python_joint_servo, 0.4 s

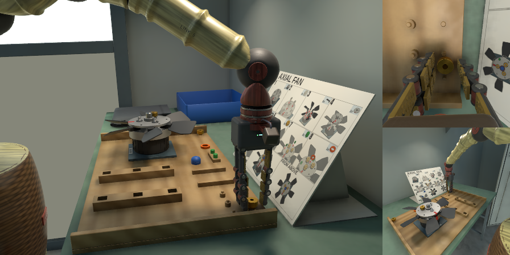R joints 25 40 23 60 0 57 -112, 697 -303 36, -1 1 -100, 100 -4 -1, 36. Torso joints 146. Base. Camera 416 -909 387, 23 93 -28, 97 -24 -3
arm.servo_j([0.428, 0.697, 0.406, 1.052, 0.002, 0.991, -1.963])
arm.gripper.move(0.036)
torso.move(0.146)
base.move(0.000, 0.000, 0.000)

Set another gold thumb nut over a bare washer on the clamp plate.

arm.servo_j([0.428, 0.692, 0.410, 1.058, 0.004, 0.980, -1.964])
arm.gripper.move(0.020)
